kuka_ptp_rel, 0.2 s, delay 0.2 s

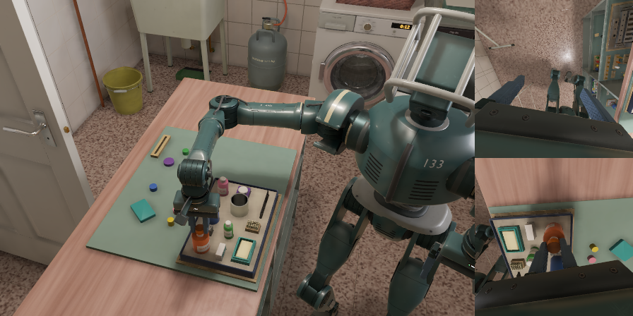R joints 84 66 -77 95 -92 98 -2, 464 -380 124, 0 0 -100, 50 -86 0, 24. L joints 126 52 -96 115 -61 101 -116, 362 206 278, 0 0 -100, 0 -100 0, 110. Torso joints 387. Base. Camera 960 125 1024, -59 -44 -68, -60 80 -1

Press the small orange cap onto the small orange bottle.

R: PTP_REL {A1 -0.56, A2 0.04, A3 -0.18, A4 0.06, A5 -0.28, A6 -0.67, A7 -0.01}
R: GRIP(18.3)
